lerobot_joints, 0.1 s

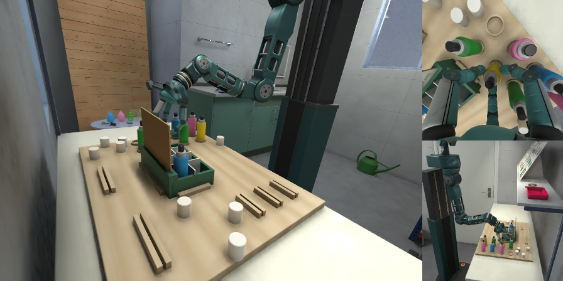R joints -5 2 110 21 -63 146, 502 70 949, 27 2 -96, -79 -57 -24, 32, tips 0 -24 152, 21 12 153, -22 12 153. Torso joints 790. Base. Camera 536 728 1158, -27 -89 -35, -96 27 8
{"j1.pos": -4.7, "j2.pos": 2.4, "j3.pos": 110.3, "j4.pos": 21.2, "j5.pos": -62.6, "j6.pos": 146.0, "grip.pos": 22, "thumb_x.pos": 0.0, "thumb_y.pos": -24.1, "thumb_z.pos": 152.4, "index_x.pos": 20.8, "index_y.pos": 12.0, "index_z.pos": 152.9, "middle_x.pos": -21.6, "middle_y.pos": 12.5, "middle_z.pos": 152.7, "t1.pos": 790.3, "forward.pos": 0.0, "left.pos": 0.0, "turn_left.pos": 0.0}

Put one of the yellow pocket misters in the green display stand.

{"j1.pos": -4.8, "j2.pos": 3.5, "j3.pos": 113.5, "j4.pos": 20.8, "j5.pos": -66.5, "j6.pos": 147.3, "grip.pos": 10, "thumb_x.pos": 0.0, "thumb_y.pos": -11.7, "thumb_z.pos": 146.3, "index_x.pos": 3.7, "index_y.pos": 2.0, "index_z.pos": 143.3, "middle_x.pos": -3.9, "middle_y.pos": 2.3, "middle_z.pos": 143.1, "t1.pos": 790.4, "forward.pos": 0.0, "left.pos": 0.0, "turn_left.pos": 0.0}
